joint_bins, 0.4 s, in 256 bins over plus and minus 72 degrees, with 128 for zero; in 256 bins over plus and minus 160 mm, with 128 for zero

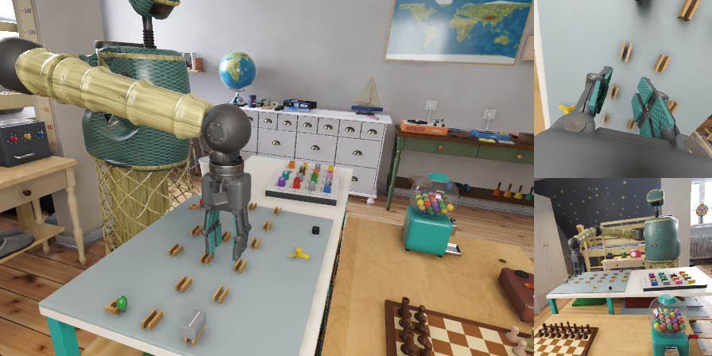R joints 107 42 62 71 -72 -79 -88, 912 -380 101, 0 1 -100, -93 -37 0, 44. Torso joints 523. Base. Camera 1306 -755 441, -59 73 -34, 77 64 5

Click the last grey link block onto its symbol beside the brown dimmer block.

123 125 129 102 131 124 107 100 127 128 128 128
